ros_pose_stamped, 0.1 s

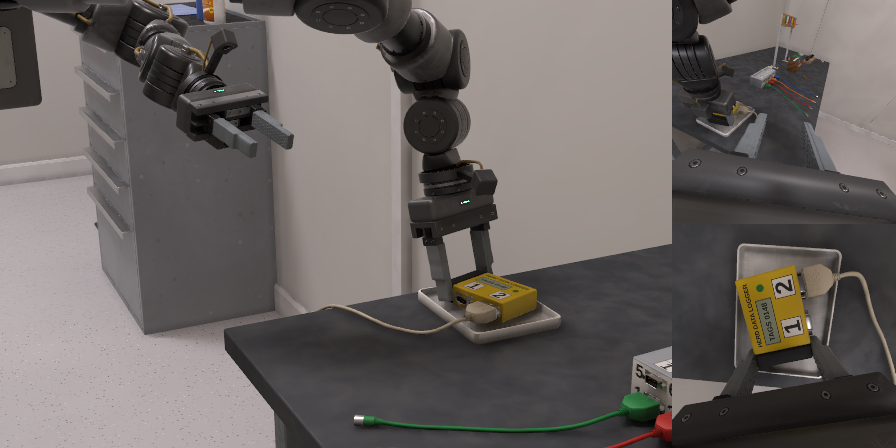R 581 -432 25, 4 -25 -97, -98 -18 1, 65. L 370 -301 215, 19 -95 -26, -98 -20 0, 46. Camera -165 -1436 517, 46 83 -31, 87 -49 -2
right_pose: {position: {x: 0.5808, y: -0.4321, z: 0.0255}, orientation: {x: 0.763, y: -0.633, z: 0.099, w: 0.085}}
right_gripper: {position: 0.0645}
left_pose: {position: {x: 0.3705, y: -0.3011, z: 0.2153}, orientation: {x: 0.614, y: -0.505, z: 0.470, w: 0.383}}
left_gripper: {position: 0.0458}

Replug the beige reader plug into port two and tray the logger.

right_pose: {position: {x: 0.5807, y: -0.4320, z: 0.0214}, orientation: {x: 0.763, y: -0.633, z: 0.100, w: 0.086}}
right_gripper: {position: 0.0547}
left_pose: {position: {x: 0.3700, y: -0.3008, z: 0.2155}, orientation: {x: 0.615, y: -0.505, z: 0.470, w: 0.382}}
